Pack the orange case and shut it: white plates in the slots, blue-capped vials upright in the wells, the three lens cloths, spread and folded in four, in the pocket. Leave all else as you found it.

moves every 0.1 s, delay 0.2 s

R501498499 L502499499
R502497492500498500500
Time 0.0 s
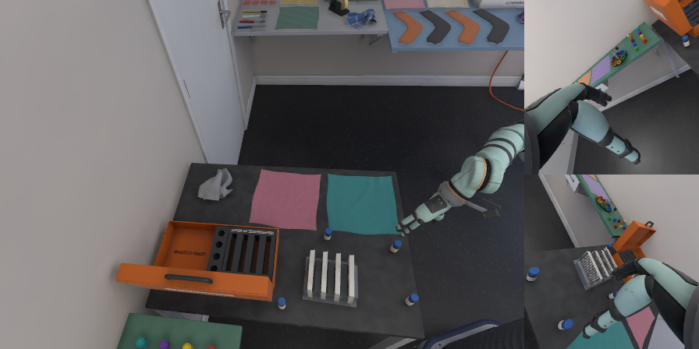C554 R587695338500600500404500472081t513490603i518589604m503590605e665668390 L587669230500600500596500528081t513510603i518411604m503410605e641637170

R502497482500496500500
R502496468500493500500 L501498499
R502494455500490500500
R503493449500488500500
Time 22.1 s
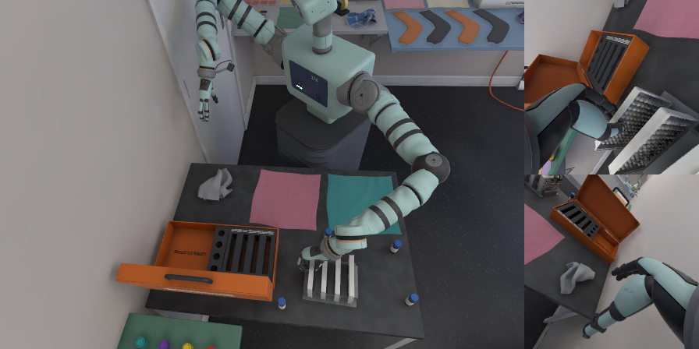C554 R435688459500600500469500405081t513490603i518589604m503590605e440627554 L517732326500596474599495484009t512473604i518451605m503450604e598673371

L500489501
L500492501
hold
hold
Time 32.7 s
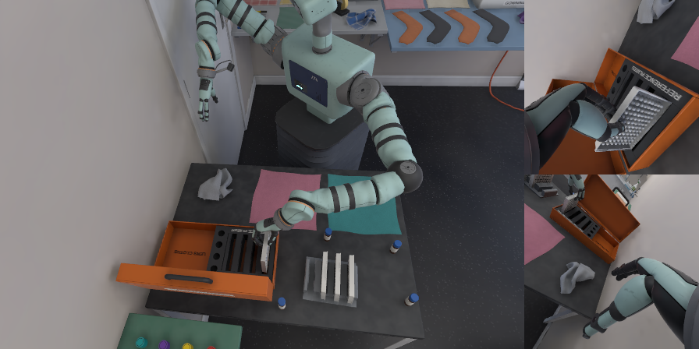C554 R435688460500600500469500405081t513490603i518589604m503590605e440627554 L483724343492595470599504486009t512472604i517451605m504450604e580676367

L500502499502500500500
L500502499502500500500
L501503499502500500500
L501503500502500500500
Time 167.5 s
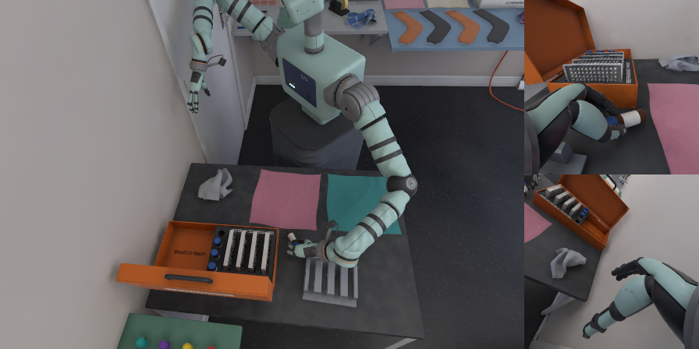C554 R425688471500600500458500409081t513490603i518589604m503590605e441626564 L506749353471575559593507536017t513476604i518448605m504447605e594711383

L500493504486502495500
L500493504486502495500
L500494504487502496500
L500494504487502496500
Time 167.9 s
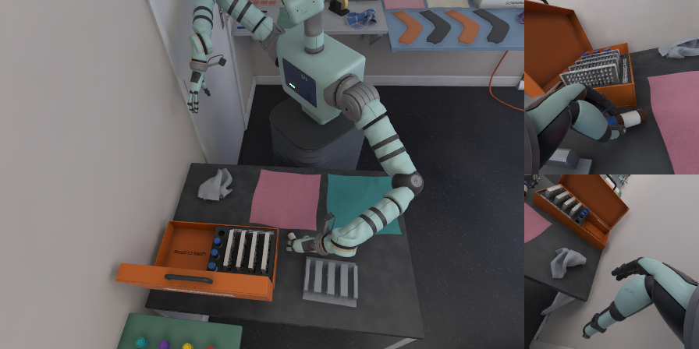C554 R425688471500600500458500409081t513490603i518589604m503590605e441626564 L506747353477586546594508533017t512476604i518448605m504446605e597708383

L500494504486502495500
L500494505486501495500
L500493505486501496500
L500494505486502497500
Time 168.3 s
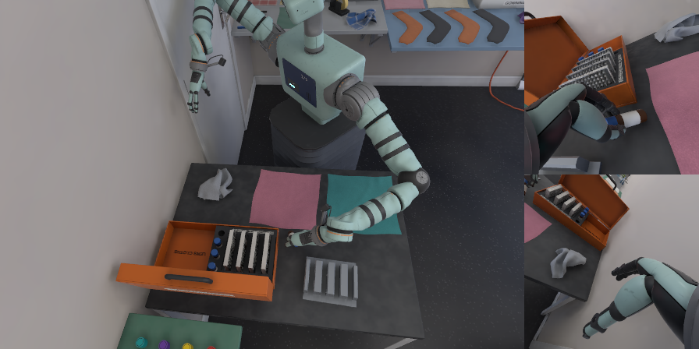C554 R425688471500600500458500409081t513490603i518589604m503590605e441626564 L507746354485596525596507528017t512476604i518448605m504446605e600702382

L500495505486502497500
L500495506486502496500
L500495506486502496500
L500495505486502497500
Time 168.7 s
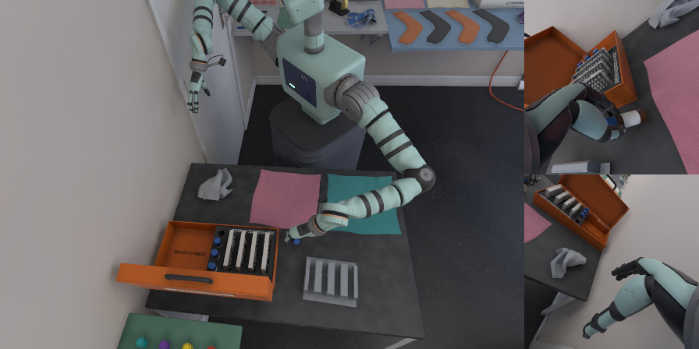C554 R425688471500600500458500409081t513490603i518589604m503590605e441626564 L507744355491599504597508524017t512476604i518448605m504446605e602699382

L501496505486502497500
L501496505486502497500
L500497505485502497500e499510504
L500497505485502497500e498512505
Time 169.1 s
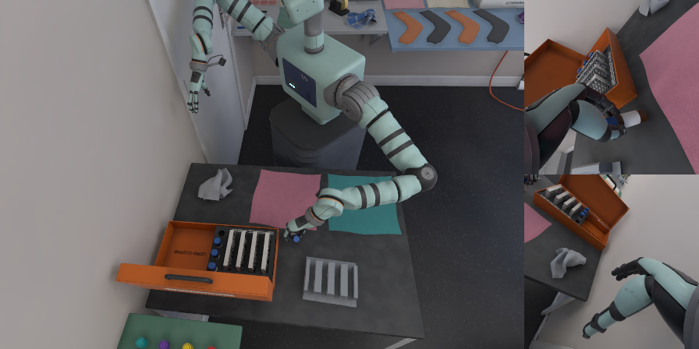C554 R425688471500600500458500409081t513490603i518589604m503590605e441626564 L507743356496598483598508519017t512476604i518448605m504446605e603700383

L500497506486502497500
L501498506486502498500
L501499505486502498500
L501499505485502498500
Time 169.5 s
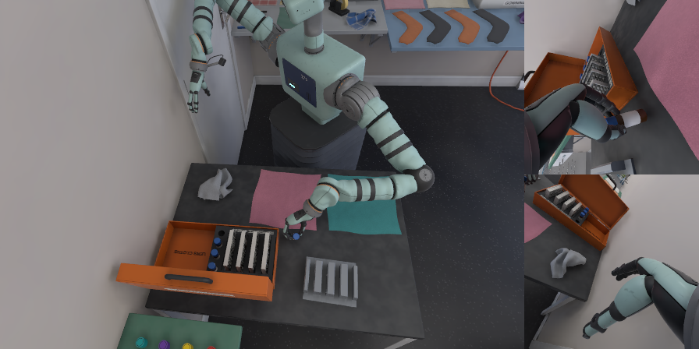C554 R425688471500600500458500409081t513490603i518589604m503590605e441626564 L507742358499592461599507515017t512476604i518448605m504446605e603705386

L500499505485502498500
L500499505486502499500
L501499504487502499500
L501499504489501498500
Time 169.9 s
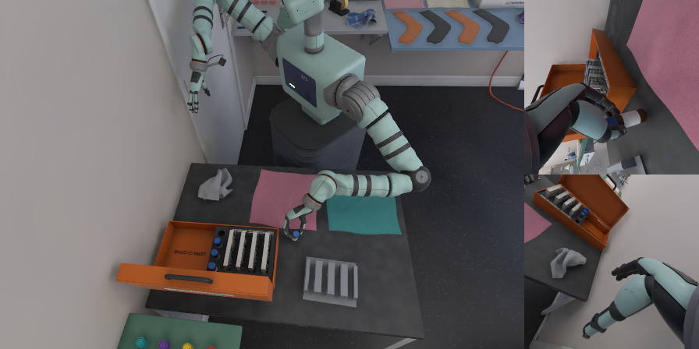C554 R425688471500600500458500409081t513490603i518589604m503590605e441626564 L507742359500583444599507510017t512476604i518448605m504446605e603709388

L501500503492501499500
L500499502494501500500
hold
L500498501499500500500
